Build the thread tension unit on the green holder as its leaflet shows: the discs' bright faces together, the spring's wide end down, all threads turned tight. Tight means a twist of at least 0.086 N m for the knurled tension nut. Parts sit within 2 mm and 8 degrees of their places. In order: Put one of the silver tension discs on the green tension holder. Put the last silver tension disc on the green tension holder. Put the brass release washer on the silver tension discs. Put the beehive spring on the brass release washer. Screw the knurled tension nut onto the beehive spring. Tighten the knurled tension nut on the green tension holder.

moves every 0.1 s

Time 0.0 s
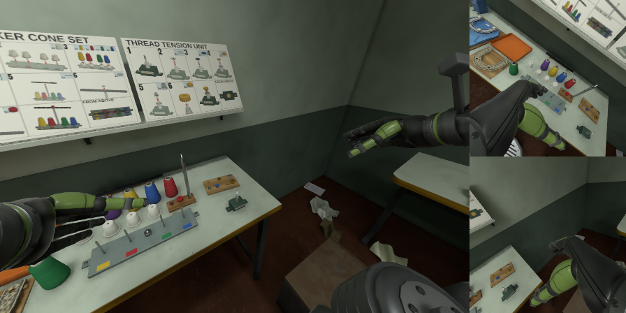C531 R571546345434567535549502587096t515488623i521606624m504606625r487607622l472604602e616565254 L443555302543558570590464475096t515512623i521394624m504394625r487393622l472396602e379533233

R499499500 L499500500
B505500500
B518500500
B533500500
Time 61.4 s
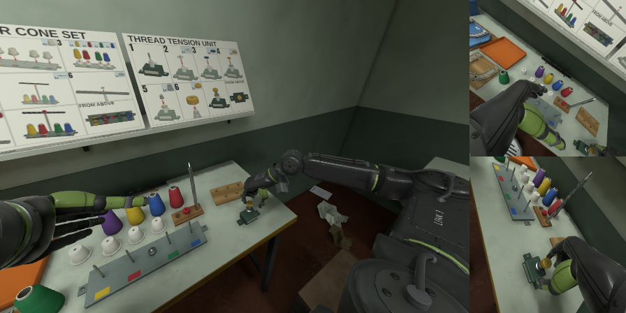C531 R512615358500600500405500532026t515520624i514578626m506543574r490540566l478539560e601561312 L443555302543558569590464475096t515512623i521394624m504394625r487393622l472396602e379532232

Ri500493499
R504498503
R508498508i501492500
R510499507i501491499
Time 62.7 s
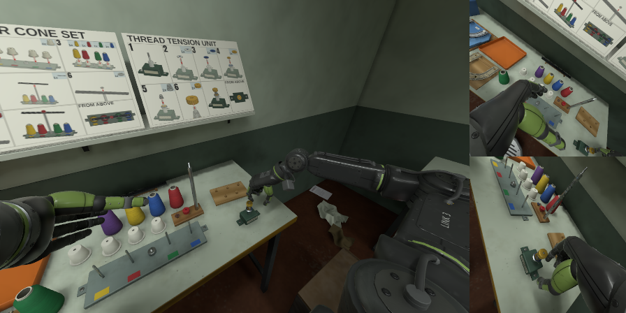C531 R518614360500600500405500533022t515520625i515570625m506543574r490540566l478539560e603560310 L443555302543558569590464475096t515512623i521394624m504394625r487393622l472396602e379532232

R502499493i500502501
R501499493i500502500
R500500492
R499499490
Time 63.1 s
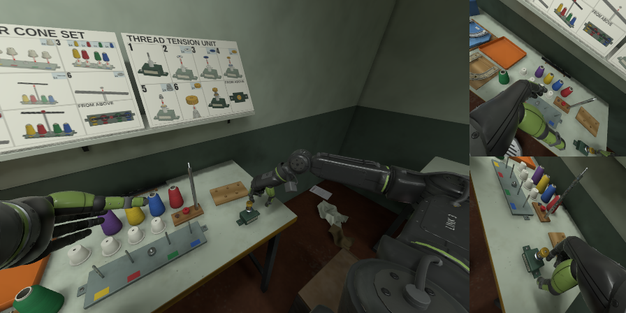C531 R519614358500600500406500533023t515520625i514573625m506543574r490540566l478539560e604560308 L443555302542558569590464475096t515512623i521394624m504394625r487393622l472396602e379532232

R498499489
R498499500500499500500i502503500
hold
R498499503i501507501
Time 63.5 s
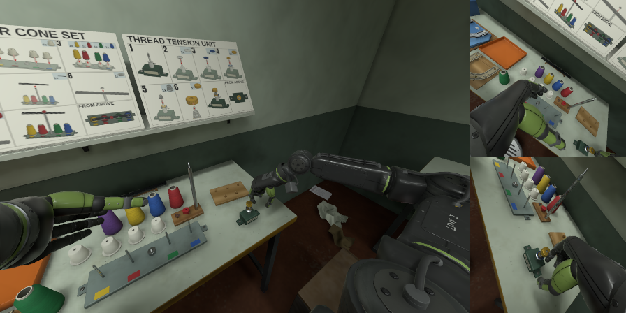C531 R519614358500600500406500533021t515520625i516569625m506543574r490540566l478539560e604560308 L443555302543558570590464475096t515512623i521394624m504394625r487393622l472396602e379532232

Ri500509501
R498499500i500510501
Ri499511501
Ri499511501
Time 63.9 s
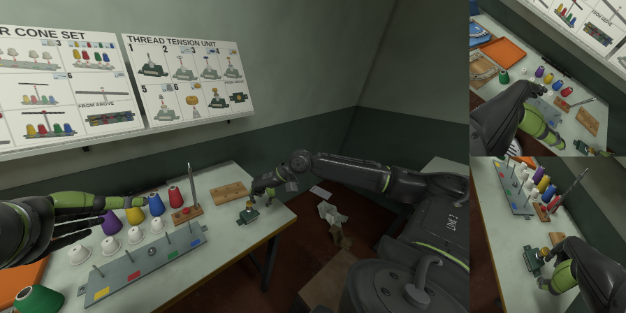C531 R519614359500600500405500533022t515520625i516570625m506543574r490540566l478539560e603560308 L443555302542558570590464475096t515512623i521394624m504394625r487393622l472396602e379532232

R500500501i499512501
R502500504500498500500t500501500i499511501
R498500510499493500500i499509501
R491500514499487500500i499505500
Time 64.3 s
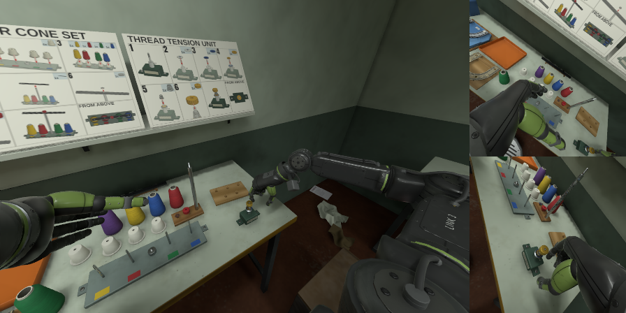C531 R520615361500600500404500528026t515520625i515580626m506543574r490540566l478539560e603560310 L443555302542558570590464475096t515512623i521394624m504394625r487393622l472396602e379532232

R484500512500484500500i500497500
R480499506501483501500i500493500
R481498499501483501500i500493500
R484498492500484500500
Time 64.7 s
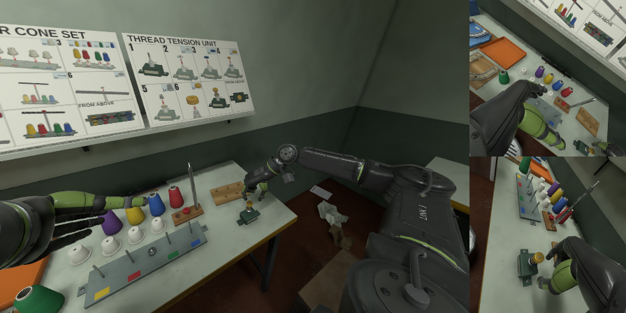C531 R512615364499600500400499503023t515521625i515575626m506543574r490540566l478539560e596562318 L443555302542558569590464475096t515512623i521394624m504394625r487393622l472396602e379532232

R489499487500485500500
R493499485501485500500
R497499489500491500500
R499498496500497500500
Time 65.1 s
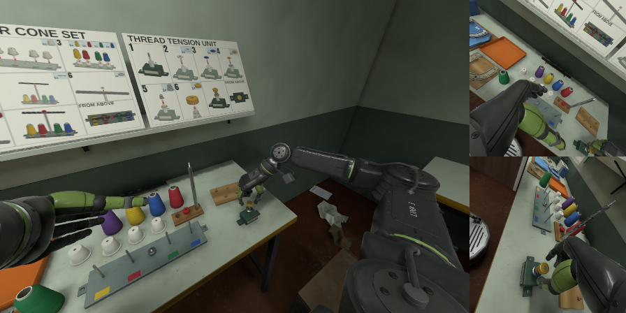C531 R509615359500600500401500484023t515521625i515574626m506543574r490540566l478539560e593563321 L443555302543558570590464475096t515512623i521394624m504394625r487393622l472396602e379532232

R500498499
hold
Ri500497500
R500499498t500508499i501490498m500500499r500500499l501501499
R499499498t500503500i500497500m500500501r501500500l501500500
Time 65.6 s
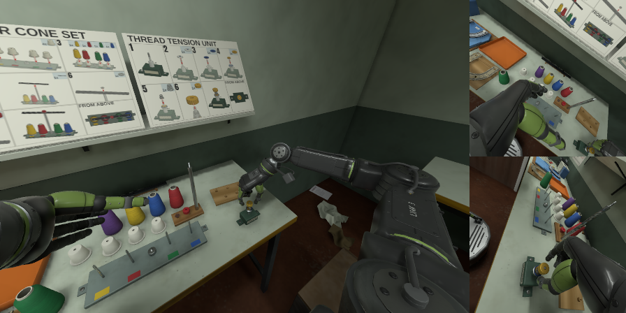C531 R509615359500600500401499483020t515522624i515570626m506543574r490540566l478539560e593563321 L443555302543558569590464475096t515512623i521394624m504394625r487393622l472396602e379532232

Rt500510498i501489498m500500499r500500499l500500499
Rt500498500i500503500m500500501r500500501l500500501
R500499499t500498500i500496500
hold
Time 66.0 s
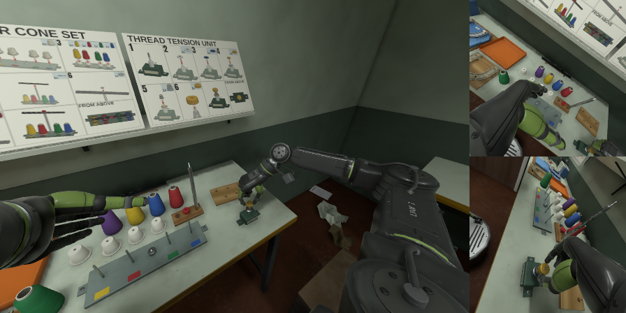C531 R509615359500600500401499483015t515525624i516567625m506543574r490540566l479539560e593563321 L443555302543558569590464475096t515512623i521394624m504394625r487393622l472396602e379532232

hold
Ri500496500r500500499l500500499
Ri500496500
Rt501515497i502486496m500500498r500500498l500500498
Rt503530490i505473487m500500497r500500497l501500497
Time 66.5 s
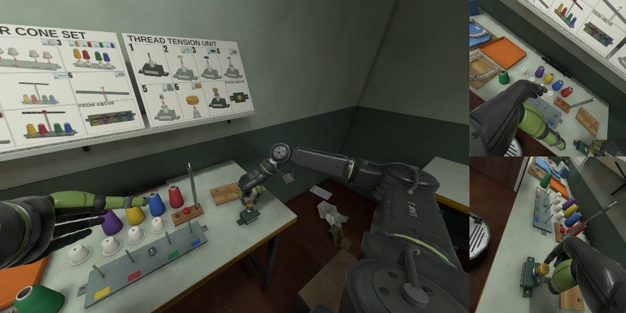C531 R509615359499600500401499483012t515526624i516562626m507543574r490540566l478539559e593563321 L443555302543558570590464475096t515512623i521394624m504394625r487393622l472396602e379532232

Rt504539483i507464479m500500497r500500497
R500499499500501500500m500500497r500500497l501501497
R500498499500507500500t504538483i508464480m500500497r500500497
R500498498500513500500m500500497r500500497l500500498
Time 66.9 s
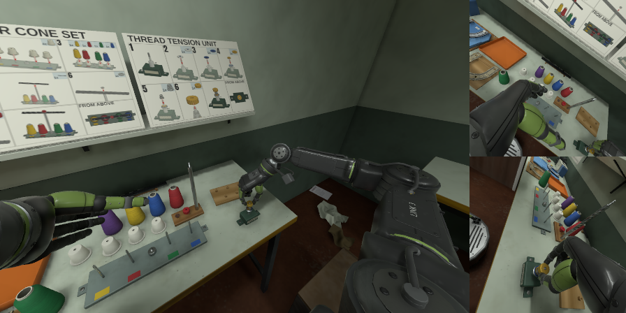C531 R509615359500600499401499487009t515528624i516560625m507543570r490540562l479540555e594563321 L443555302543558569590464475096t515512623i521394624m504394625r487393622l472396602e379532232

R500499499500516500500m500500497r500500497l500500498
R500499499500516500500
R500499499500516500500m500500497r500501497l500501498
R500499499500516499500
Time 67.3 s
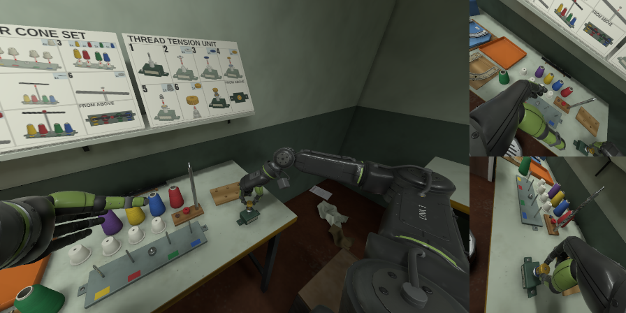C531 R508615359499600499401499512009t513528624i516560625m507544567r490540559l479540553e597562317 L443555302543558570590464475096t515512623i521394624m504394625r487393622l472396602e379532232

R500499499500516499500t508537483m500500497l500501498
R500499499500514500500r499501499
R500499499500509500500
Ri507465481m500501498r500501499l500501499
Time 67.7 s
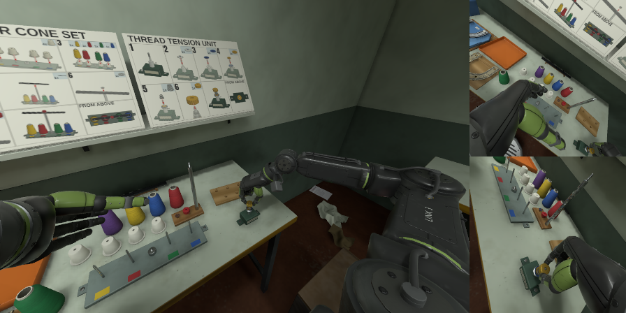C531 R509615359500600499405500531009t514528624i516560625m507544564r490542557l478541551e598562316 L443555302543558569590464475096t515512623i521394624m504394625r487393622l472396602e379532232

hold
hold
R500499498500507500500r500501499
R500499498500514500500
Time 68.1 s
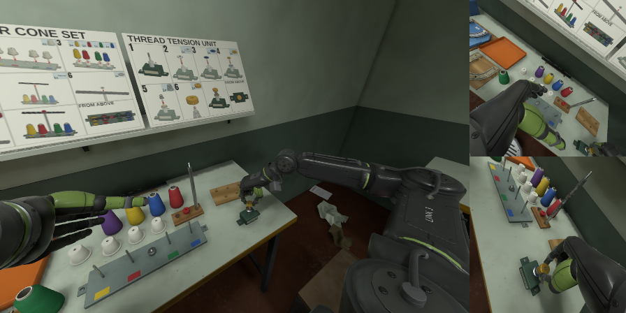C531 R509615359500600499407500536009t514529624i516561625m507545562r490542556l478542551e598562315 L443555302543558569590464475096t515512623i521394624m504394625r487393622l472396602e379532232

R500499498500516500500
R500499498500516500500
R500499498500516499500
R500499499500516499500
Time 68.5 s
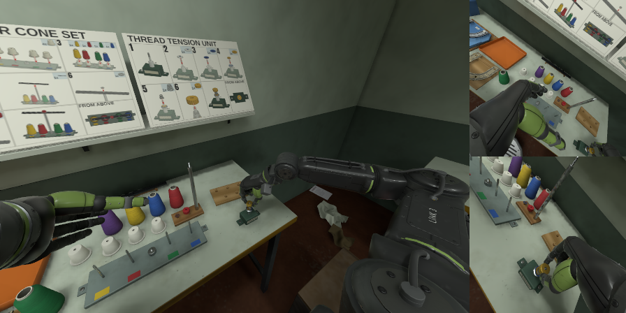C531 R509615359499600500418500557009t513529623i516561625m507545562r490543556l478542551e599561314 L443555302543558569590464475096t515512623i521394624m504394625r487393622l472396602e379532232

R500499499500517500500t509536484i507466481
R500499498500517500500
R500500498500516499500
R500500498500515499500
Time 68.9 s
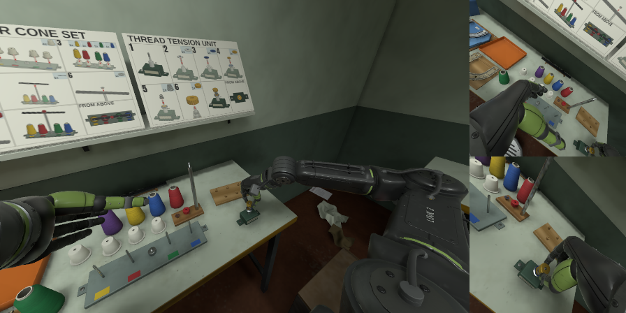C531 R509615359499600500435500576009t514529624i516561625m507545562r490543556l478542551e598562315 L443555302543558569590464475096t515512623i521394624m504394625r487393622l472396602e379532232

R500499498500510500500
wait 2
Rt506528490i505473488
Rt502510498i501490497
Rt500499500i500501500
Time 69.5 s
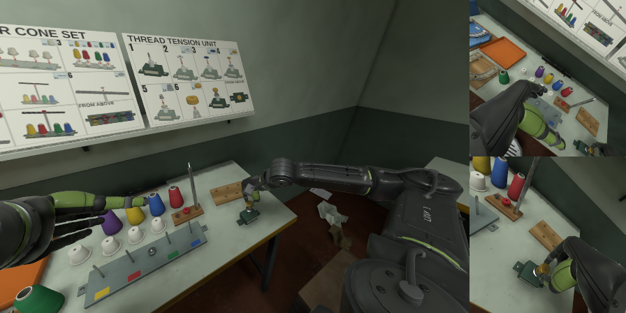C531 R509614359499600500442499581010t514528624i515562625m507545562r490543556l478542551e598562316 L443555302543558569590464475096t515512623i521394624m504394625r487393622l472396602e379532232

Rt500497500i499503500
Rt501495500i500504500
Rt501495500i500506500m500499505r500499504l500498504
Rt501497500i500506500m500499504l500499503
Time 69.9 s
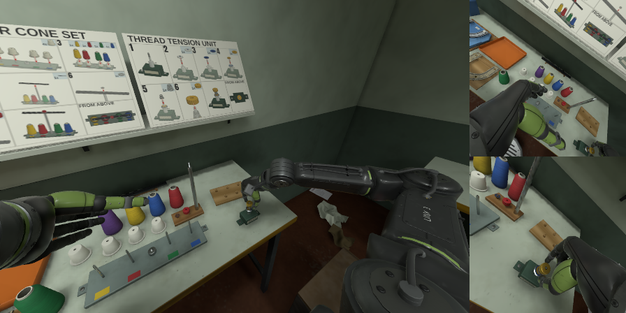C531 R509615359499600500442500581018t515523624i515568625m507544565r490542558l478541553e598562316 L443555302543558570590464475096t515512623i521394624m504394625r487393622l472396602e379532232

Rt501500500i500504500m499499509r500498507l501498506
R499499499i500501500r500499504l500500503
Rm500500506l500500503
Rm500500502r500500502l500500502
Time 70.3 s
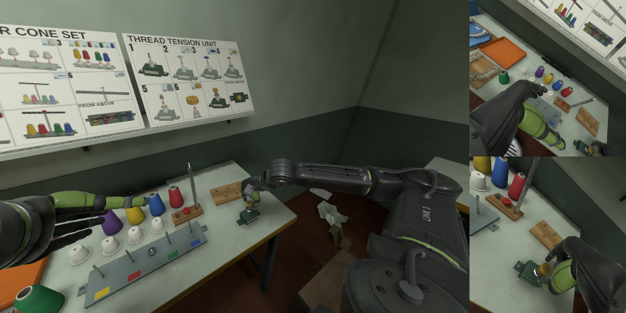C531 R509615359499600500442500581018t515523624i515570625m506543573r490541563l478540557e598562316 L443555302543558569590464475096t515512623i521394624m504394625r487393622l472396602e379532232

Rm500501502
Rr500500502
R500499499500498500500t500498500i500502500r500500502l500500501
R500499499500492499500m500500501
R500499499500486500500
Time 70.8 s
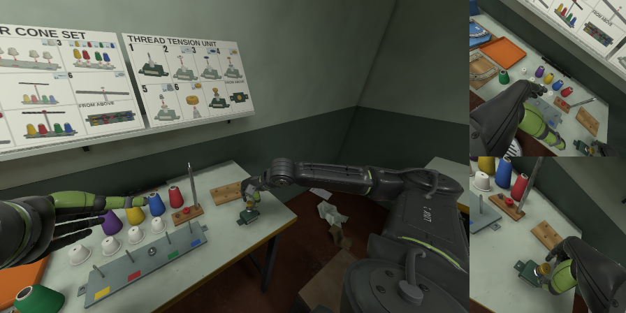C531 R509615359500600500437500578020t515522624i515572625m506544574r490541565l478540559e598562316 L443555302543558569590464475096t515512623i521394624m504394625r487393622l472396602e379532232

R500498499500483500500l501499501
R500498499500482500500
R499498499500481501500t500500501
R499499499500481501500
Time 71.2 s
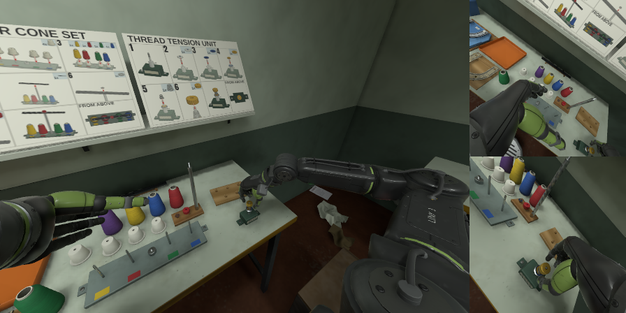C531 R509615359500600499419500558021t515522624i515572625m506544574r490541566l479539560e599562315 L443555302543558570590464475096t515512623i521394624m504394625r487393622l472396602e379532232

R499499499500482500500
R499498499501482500500
R499498499501482501500
R499498499500482501500
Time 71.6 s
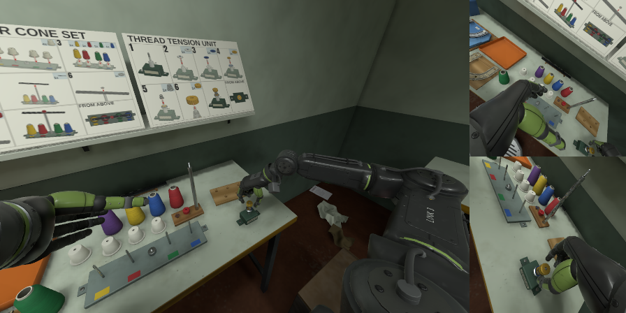C531 R508615359499600500406500534021t515522625i515572625m506544574r490541566l479539560e598562315 L443555302543558570590464475096t515512623i521394624m504394625r487393622l472396602e379532232

R500498499500482500500
R500499499501482500500
R500499499501482500500
R500499499500482500500
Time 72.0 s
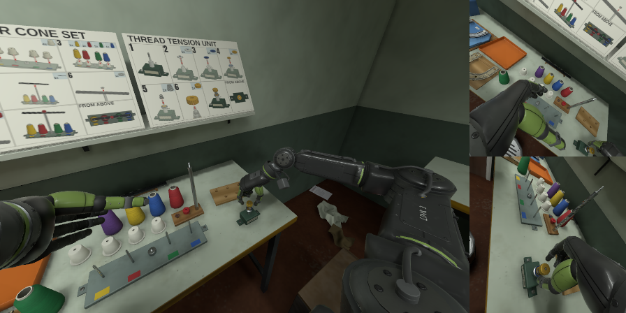C531 R508615359499600500400499507021t515522625i515572625m506544574r490541566l479539560e596563318 L443555302543558570590464475096t515512623i521394624m504394625r487393622l472396602e379532232

R499499499500482500500e491499509 Le500500500
R499499498500483500500
R500498499501489500500
R500499499500496500500
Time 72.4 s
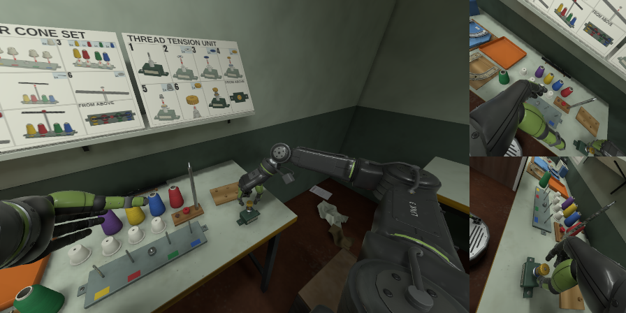C531 R509615358500600500401500483021t515522625i515572625m506544574r490541566l479539560e593563321 L443555302543558569590464475096t515512623i521394624m504394625r487393622l472396602e379532232

hold
hold
Rt500502500
R500499498t500507498i500495499m500500499l500500499
R501499498t500506500i500496500m500500499l500501500
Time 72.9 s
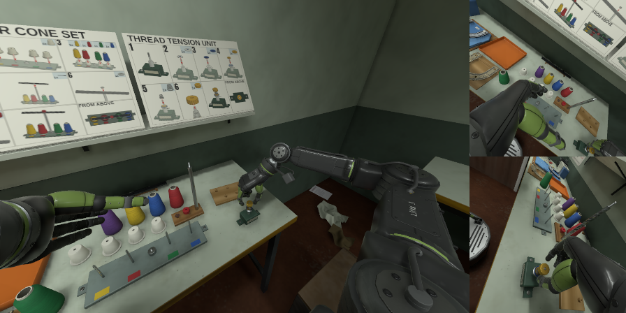C531 R509615359500600499401499483018t515524624i515571625m506544574r490541566l479539559e593563321 L443555302543558570590464475096t515512623i521394624m504394625r487393622l472396602e379532232

Rt500510500i500489500m499500500l500500501
Rt500498500i500492500m500500501l500500501
Rt501510497i501490497m500500499r500500499l500500499
R499499499t503525490i504479491m500500497r500500497l500500497
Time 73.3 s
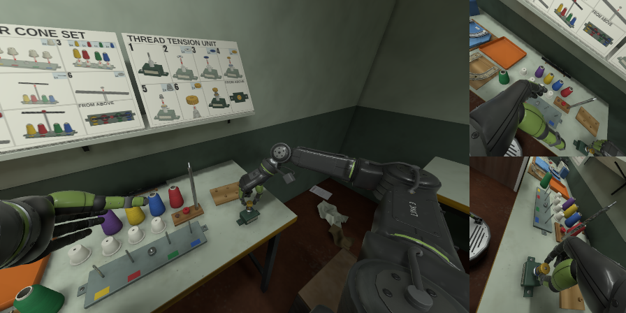C531 R509615358499600499401499483011t515527624i515563625m506543574r490541566l479539560e593563321 L443555302543558569590464475096t515512623i521394624m504394625r487393622l472396602e379532232

Rt505538482i506468483l501500497
R499498499500501500500i505469484m500500497r500500497
R499498498500507500500t504539482i505466482m500500497r500500497l501501498
R499498498500513500500t504538482m500500497l500500498
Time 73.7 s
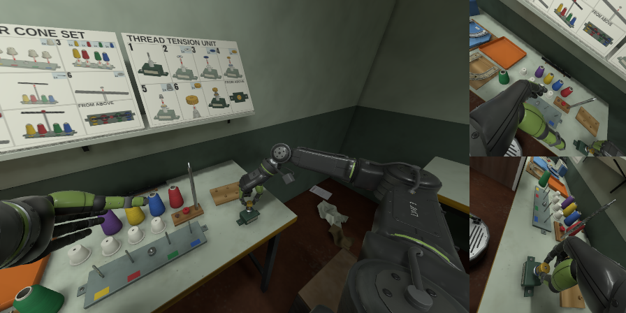C531 R509615359500600499401499488008t515530623i517562624m506544570r491540562l479540557e594563320 L443555302542558569590464475096t515512623i521394624m504394625r487393622l472396602e379532232

R499498498500515500500t505538482i505466482m500500497r500500497l500500498
R499498499500516500500m500500497l500500498
R499498499500516500500t509538481m500500497r499500497l500501498
R499498500501516500500
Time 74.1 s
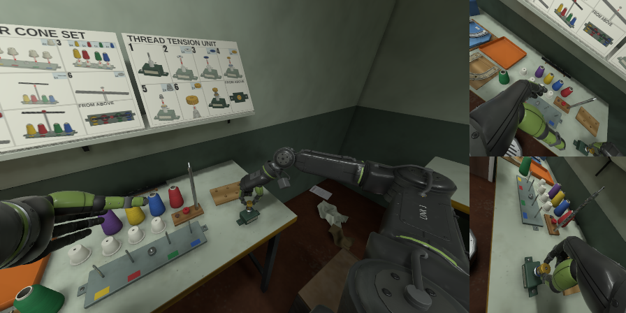C531 R509615358499600499401500512007t511530623i517562624m506544566r490540559l479540554e597562317 L443555302543558570590464475096t515512623i521394624m504394625r487393622l472396602e379532232

R499499500501516500500m500500497r500501498l500501498
R499498500500515500500
R499498500500509500500
Rt512539481i505467483m500501499r499501499l500501499
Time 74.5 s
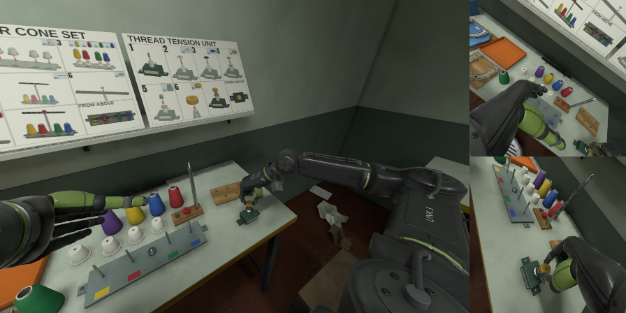C531 R509615359499600499405499531007t511530623i517562624m506544563r490541557l478541552e598562315 L443555302543558570590464475096t515512623i521394624m504394625r487393622l472396602e379532232

hold
hold
R499499500500508499500t512539481r500502499
R500499500500515499500
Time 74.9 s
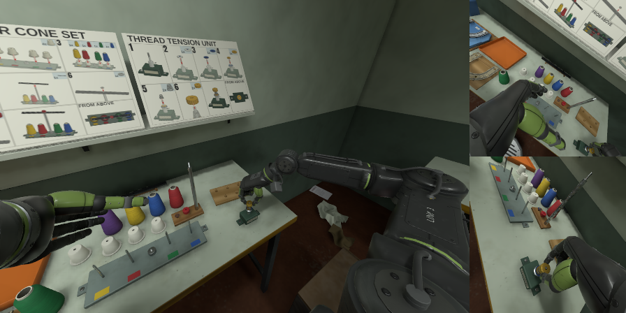C531 R509615359500600500407500536008t513530624i517562624m506545563r490542556l478542551e598561315 L443555302542558570590464475096t515512623i521394624m504394625r487393622l472396602e379532232

R500499499500517500500
R500499499500518500500
R500500499500518499500
R500500499499518499500
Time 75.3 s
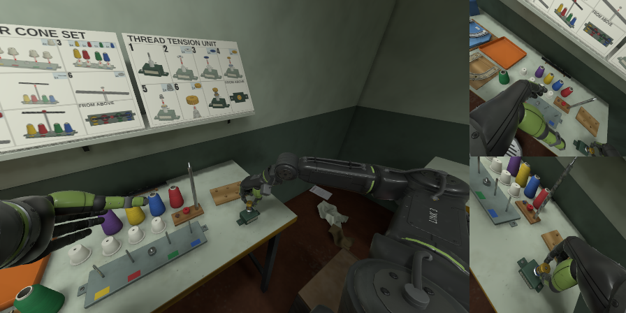C531 R509615359500600500419500559008t513530624i517562624m506545563r490543556l478542551e599561314 L443555302543558570590464475096t515512623i521394624m504394625r487393622l472396602e379532232

R500500499499518499500
R500500499500517500500
R500499499500511500500
Rt513539481
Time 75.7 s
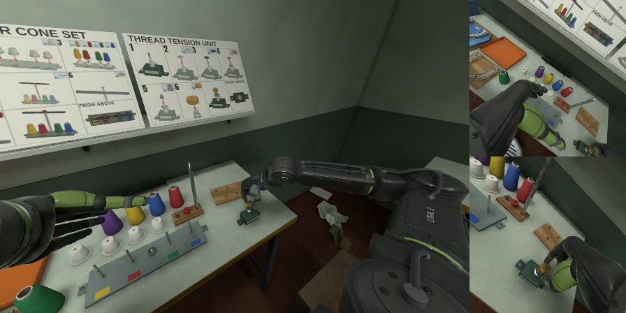C531 R509615359499600499434500575008t512531623i517562624m506545563r490543556l478542551e599562315 L443555302543558570590464475096t515512623i521394624m504394625r487393622l472396602e379532232

hold
hold
Rt508521493i502482493
Rt499500500i500499500
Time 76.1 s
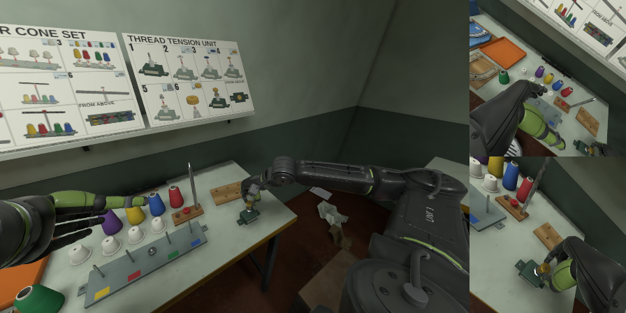C531 R509615359499600499434500575008t512530624i517563624m506545563r490543556l478542551e599562315 L443555302543558570590464475096t515512623i521394624m504394625r487393622l472396602e379532232

Rt500498500i500502500
Rt500496500i500504500
Rt502493500i500505500m500499503r500499502l500499501
Rt503494500i499507500m500499506r500496504l501498505
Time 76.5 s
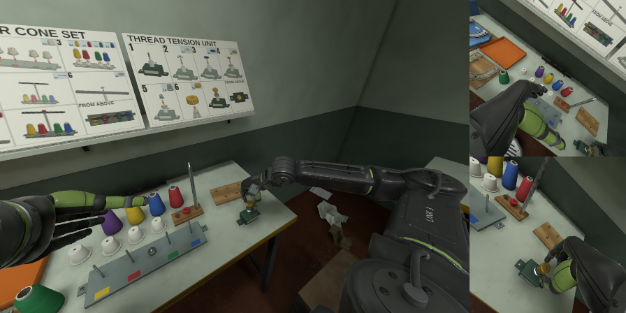C531 R509615359500600499435500576016t512525624i517568625m506544564r490543557l478541552e598562315 L443555302542558569590464475096t515512623i521394624m504394625r487393622l472396602e379532232

Rt503497501i499504501m500500507r500499505l500499503
R499499499i498500501m500500506r500499503l501498504
Rm500500506r500501504l501498503
Rm500499503
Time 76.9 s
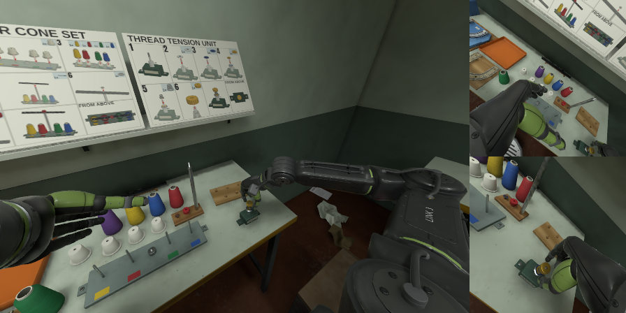C531 R509615359500600499435500576019t514523625i515570626m506543572r490541562l479539557e598562315 L443555302543558570590464475096t515512623i521394624m504394625r487393622l472396602e379532232

Rm500500502r500501503l500500502
Rt500501500m500500501r500500502
Rl500500501
R500495499t500490500i500511500r500499501l500500501
R500488499t500487500i500513500r500499501
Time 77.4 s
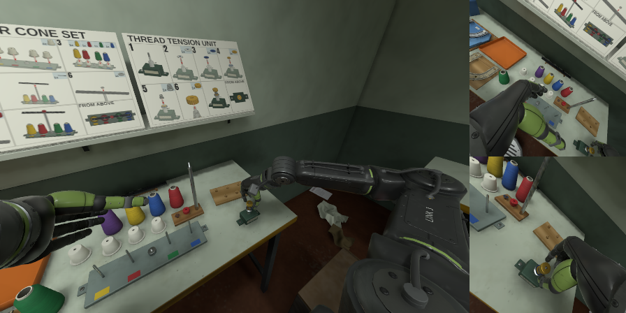C531 R509614359500600499435500576020t514522625i515572626m506543574r490541565l478539559e598562315 L443555302543558569590464475096t515512623i521394624m504394625r487393622l472396602e379532232

R500481498502498499500
R500478496504494497500r500499501
R500474492507490495500
R502469486508488494500
